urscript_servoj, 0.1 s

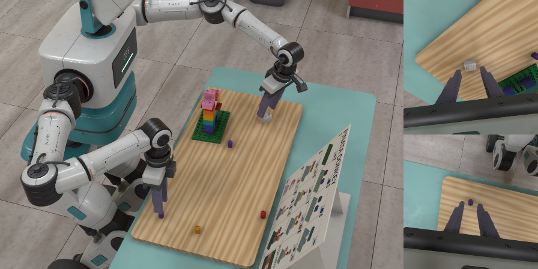R joints 92 79 -87 127 -86 94 -132, 341 -329 69, 0 0 -100, -1 100 0, 33. L joints 102 7 -121 44 -60 95 1, 558 162 58, -24 14 -96, -50 -87 0, 49. Torso joints 197. Base. Camera 733 -1436 1348, -18 73 -66, 97 24 0
servoj([1.6115, 1.3763, -1.5205, 2.2220, -1.5041, 1.6383, -2.2983]) # right
rq_move(188) # right
servoj([1.7740, 0.1235, -2.1114, 0.7652, -1.0506, 1.6582, 0.0109]) # left
rq_move(156) # left
set_torso([0.197])
set_base([0.000, 0.000, 0.0000])

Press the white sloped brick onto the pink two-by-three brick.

servoj([1.5816, 1.3802, -1.5363, 2.2280, -1.5403, 1.6048, -2.2966]) # right
set_base([0.000, 0.000, -0.0001])
